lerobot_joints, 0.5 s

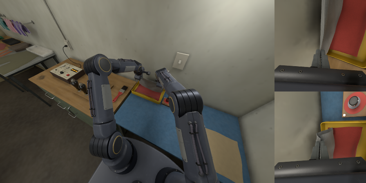R joints -46 70 -27 53 -11 45 131, 655 121 968, 51 0 -86, -86 0 -51, 2. L joints 16 39 11 80 -39 32 -76, 655 315 970, 51 1 -86, -86 -1 -51, 2. Torso joints 528. Base. Camera 43 39 1539, 58 31 -76, 47 -88 0
{"right_j1.pos": -45.7, "right_j2.pos": 70.4, "right_j3.pos": -27.0, "right_j4.pos": 53.0, "right_j5.pos": -11.3, "right_j6.pos": 45.1, "right_j7.pos": 130.6, "right_grip.pos": 2, "left_j1.pos": 16.1, "left_j2.pos": 38.7, "left_j3.pos": 11.4, "left_j4.pos": 80.4, "left_j5.pos": -39.1, "left_j6.pos": 31.9, "left_j7.pos": -76.1, "left_grip.pos": 2, "t1.pos": 528.4, "forward.pos": 0.0, "left.pos": 0.0, "turn_left.pos": 0.0}

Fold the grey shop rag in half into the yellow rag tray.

{"right_j1.pos": -46.1, "right_j2.pos": 68.8, "right_j3.pos": -23.6, "right_j4.pos": 59.6, "right_j5.pos": -12.2, "right_j6.pos": 45.0, "right_j7.pos": 132.1, "right_grip.pos": 0, "left_j1.pos": 17.1, "left_j2.pos": 37.8, "left_j3.pos": 10.6, "left_j4.pos": 85.6, "left_j5.pos": -38.8, "left_j6.pos": 33.2, "left_j7.pos": -75.9, "left_grip.pos": 0, "t1.pos": 528.2, "forward.pos": 0.0, "left.pos": 0.0, "turn_left.pos": 0.0}
